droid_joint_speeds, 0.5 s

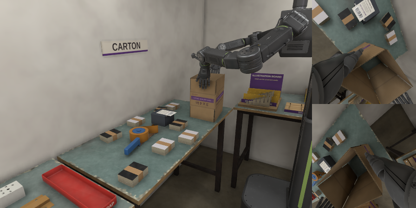R joints 74 44 -90 90 108 -53 117, 532 -72 308, -6 96 -28, 14 -27 -95, 24, tips 47 87 63, 22 120 81, 4 127 88, -15 121 83, -33 103 72. L joints 39 54 -45 102 -92 67 -55, 507 161 308, 13 -95 -28, -8 -29 95, 23, tips 47 -87 63, 23 -120 82, 4 -126 89, -15 -122 81, -33 -104 71. Torso joints 916. Base. Camera 81 1410 531, 52 -80 -30, -85 -53 -4

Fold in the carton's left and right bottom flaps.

[0.01, 0.01, 0.01, 0.03, -0.02, 0.00, 0.02, 0.69, 0.000, 0.000, 0.000, 0.000, 0.000, 0.000, 0.000, 0.000, -0.002, 0.000, 0.002, -0.002, 0.000, 0.000, 0.000, 0.00, 0.02, 0.00, 0.04, -0.01, -0.02, 0.03, 0.72, 0.000, 0.000, 0.000, 0.000, 0.000, 0.000, 0.000, 0.002, 0.001, 0.000, 0.000, 0.000, 0.000, 0.000, 0.000, 0.000, 0.000, 0.000, 0.000]
